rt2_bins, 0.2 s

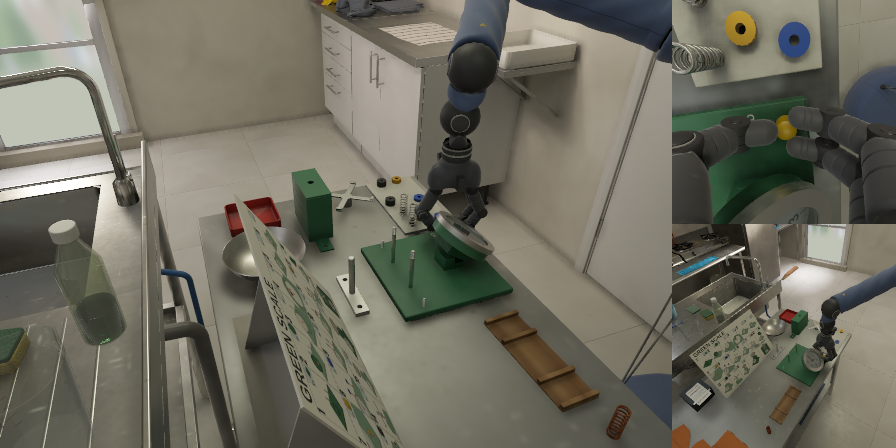R 641 -366 30, -1 0 -100, -98 21 1, 8, tips 0 -17 158, 15 13 160, -15 13 160. Base. Camera 1149 415 650, -25 -79 -55, -95 32 -3

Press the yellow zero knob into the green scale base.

0 128 128 125 128 128 128 255 128 128 128 128 128 128 128 128 128 128 128 128
